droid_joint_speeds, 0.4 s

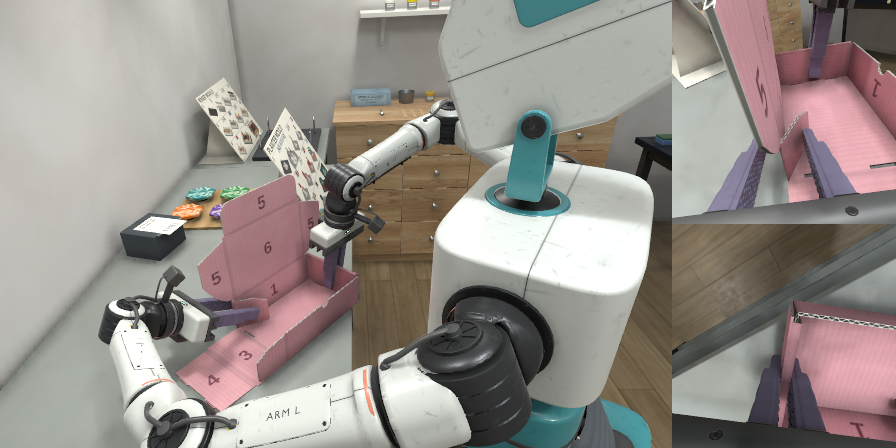R joints 103 31 -106 107 -93 76 -98, 468 -111 28, 18 -2 -98, 10 100 0, 9. L joints 66 34 -66 59 -50 74 -85, 561 78 41, -8 -88 -47, -100 10 -1, 47. Torso joints 302. Base. Camera -24 554 625, 51 -72 -48, -83 -56 -4

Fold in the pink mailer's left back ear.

[0.00, 0.00, 0.00, 0.00, 0.00, 0.00, 0.00, 1.00, 0.01, 0.02, 0.01, 0.01, 0.01, 0.02, 0.00, 0.55, 0.000, 0.000, 0.000, 0.000]
